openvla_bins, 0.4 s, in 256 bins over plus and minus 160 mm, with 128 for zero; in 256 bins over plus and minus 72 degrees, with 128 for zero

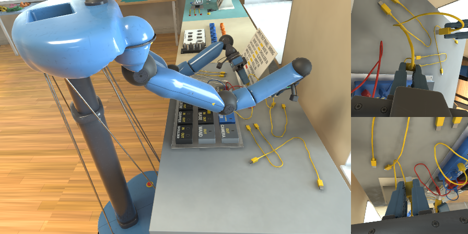R 467 -113 1158, -7 34 94, -96 23 -15, 15. L 358 -182 1257, 45 89 -1, -9 4 -100, 15. Base. Camera 807, -9 -80 -60

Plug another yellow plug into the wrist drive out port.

128 126 130 130 128 128 0 115 122 139 150 174 137 0 128 128 128
